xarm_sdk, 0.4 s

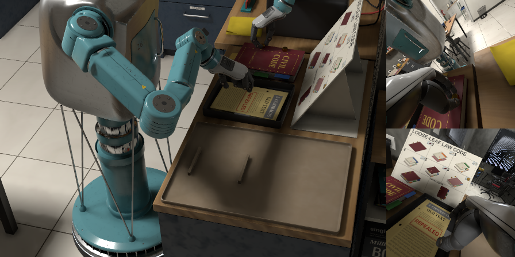R 436 -21 103, 2 33 -94, 100 -6 0, 37, tips 15 11 124, 15 82 126, 6 43 74. L 436 330 47, 0 0 -100, 81 58 0, 11, tips 16 -34 124, 24 -61 125, 6 -59 125. Base. Camera 806 -1446 1143, -27 73 -63, 95 30 -5
right.set_servo_cartesian([435.9, -21.0, 102.8, 179.8, -19.1, 86.7])
right.set_gripper_position(325)
right.move_thumb(15.4, 11.1, 124.4)
right.move_index(15.4, 82.1, 125.7)
right.move_middle(6.4, 43.5, 74.1)
left.set_servo_cartesian([436.2, 329.9, 47.4, -179.8, -0.1, 125.6])
left.set_gripper_position(94)
left.move_thumb(16.1, -34.4, 123.7)
left.move_index(23.7, -61.1, 124.9)
left.move_middle(5.9, -59.0, 124.7)
base.move(0.0, 0.0, 0.0)

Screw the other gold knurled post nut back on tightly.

right.set_servo_cartesian([436.1, -21.0, 103.1, 179.8, -19.2, 86.7])
right.set_gripper_position(323)
right.move_thumb(15.9, 11.0, 124.4)
right.move_index(15.5, 82.6, 125.9)
right.move_middle(6.3, 43.6, 73.8)
left.set_servo_cartesian([435.8, 329.0, 46.2, -179.7, 0.1, 89.2])
left.set_gripper_position(0)
left.move_thumb(15.5, -43.0, 121.4)
left.move_index(23.3, -57.0, 123.8)
left.move_middle(5.9, -55.3, 123.8)
base.move(-0.1, 0.1, 0.0)
